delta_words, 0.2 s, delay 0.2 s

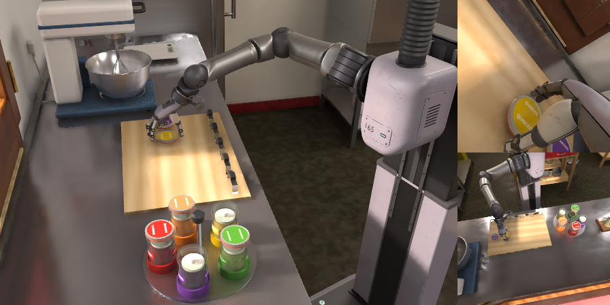R -189 760 1265, 0 100 0, -98 0 -19, 73, tips 12 -3 105, 20 82 106, 5 82 105, -8 34 55. Base. Camera 1658, 0 55 84, 100 0 0

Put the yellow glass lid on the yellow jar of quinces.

R right 0 close 24t500509500i500489500m500488500r500500500 B500500500
